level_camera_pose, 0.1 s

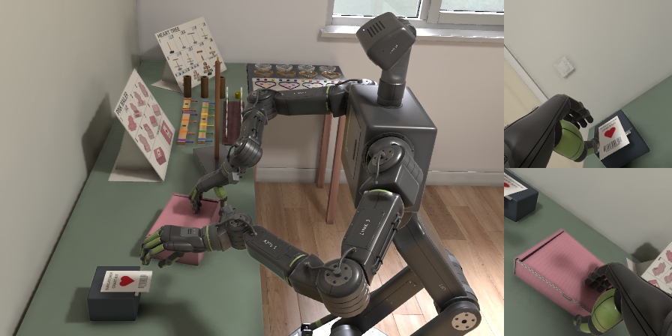R -89 885 1320, 0 100 0, -99 0 16, 57, tips 15 12 124, 21 84 126, 5 83 126, -13 82 122, -27 84 109. L -197 825 1018, -61 79 -2, 79 61 4, 28, tips 15 -25 125, 21 -68 126, 4 -68 125, -13 -69 122, -27 -71 109. Base. Camera 1755, 2 49 87, 100 -4 0
R478721580500600500401500516057t500500500i500500500m500500500r500500500l500500500 L451706504439579498579561504028t500500500i500500500m500500500r500500500l500500500 B500500500

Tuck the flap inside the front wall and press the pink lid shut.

R477716582501600500400501509049t501508499i500495499m499498498r500499500l500499500 L451711505429570497570571504028m500501500l500501500
